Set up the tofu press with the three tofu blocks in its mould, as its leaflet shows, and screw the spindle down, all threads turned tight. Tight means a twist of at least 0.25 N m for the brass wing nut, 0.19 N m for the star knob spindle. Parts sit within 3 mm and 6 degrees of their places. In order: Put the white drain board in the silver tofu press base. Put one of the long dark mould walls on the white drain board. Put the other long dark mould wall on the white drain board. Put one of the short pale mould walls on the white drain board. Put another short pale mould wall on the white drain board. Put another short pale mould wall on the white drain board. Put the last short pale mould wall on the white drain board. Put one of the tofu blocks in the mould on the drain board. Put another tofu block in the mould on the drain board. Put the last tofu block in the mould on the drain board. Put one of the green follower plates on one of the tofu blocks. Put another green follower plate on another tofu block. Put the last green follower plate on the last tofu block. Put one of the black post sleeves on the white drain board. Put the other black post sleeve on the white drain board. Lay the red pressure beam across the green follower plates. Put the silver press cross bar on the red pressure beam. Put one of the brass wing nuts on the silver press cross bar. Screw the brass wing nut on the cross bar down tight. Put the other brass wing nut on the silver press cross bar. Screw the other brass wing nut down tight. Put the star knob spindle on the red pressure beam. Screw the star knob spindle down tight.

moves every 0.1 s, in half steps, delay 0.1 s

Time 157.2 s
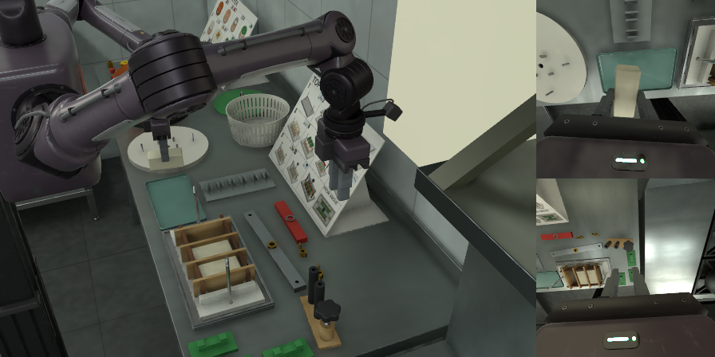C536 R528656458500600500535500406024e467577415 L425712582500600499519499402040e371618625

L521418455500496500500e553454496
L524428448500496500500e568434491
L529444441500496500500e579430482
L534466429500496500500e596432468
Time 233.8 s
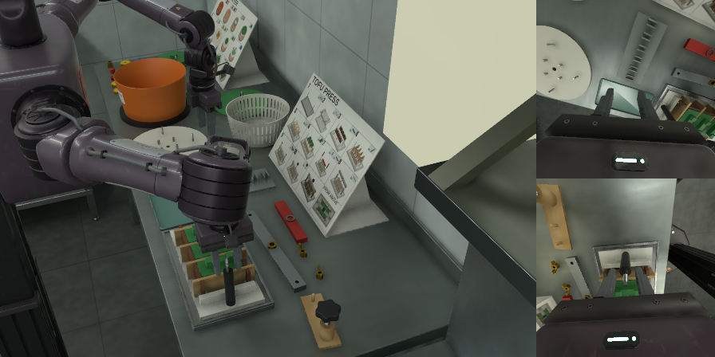C536 R473716475501600500407501462034e476614408 L457706592500600500565500424042e398607619

R523420483500448500500e480458476 L578550442499442498500
R529424478498430501500 L577550445499444498500
R535444476498420501500 L578550446499444498500
R539468475500418500500 L578552446501444497500
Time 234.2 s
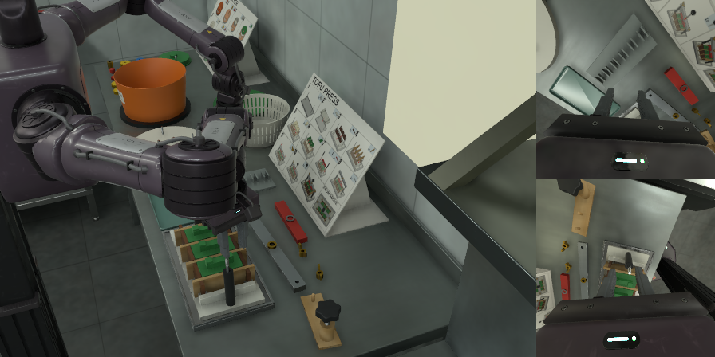C536 R479699471500600500432500426034e471606401 L475718580500600500591500458042e418616608

R539486475500418500500 L578550446502444499500
R536496474500416500500e492492493 L578550446500444500500
R537498475500416500500 L579550448500444500500
R535498476500422500500 L574548451501446497500
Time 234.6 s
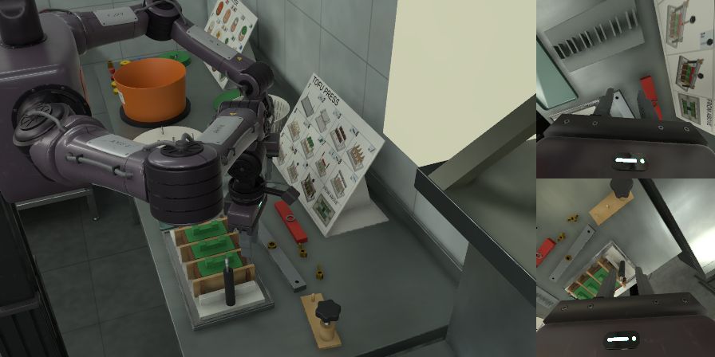C536 R488697465500600500489500401034e468605398 L493730568499600500600501501042e434628590

R528500480500434500500 L561546458501454497500
R520498487499450498500 L546542471502466499500
R509498495499472498500 L525532484502480499500
R500498500 L509522495499490498500
